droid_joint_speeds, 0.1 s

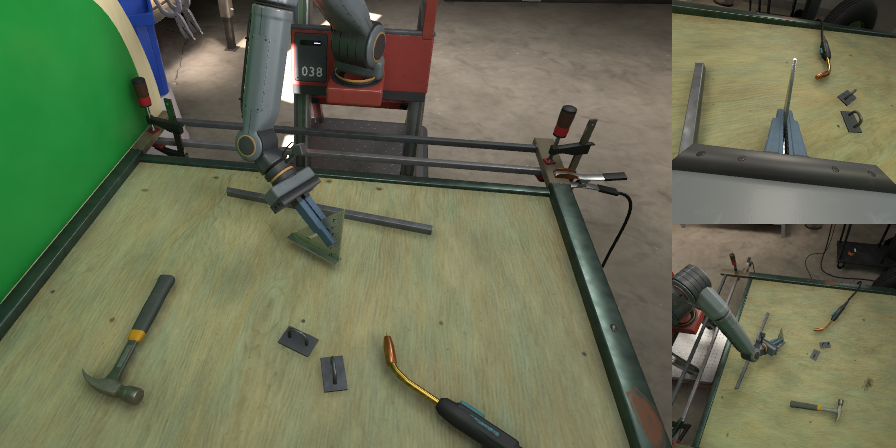R joints 22 37 122 86 53 18, 724 4 72, 45 68 -58, 87 -48 12, 4. Torso joints 217. Camera 1440 112 793, -73 -10 -68, -14 99 0

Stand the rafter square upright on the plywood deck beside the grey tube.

[-0.02, 0.12, -0.03, 0.08, -0.01, -0.11, 1.00, 0.000]
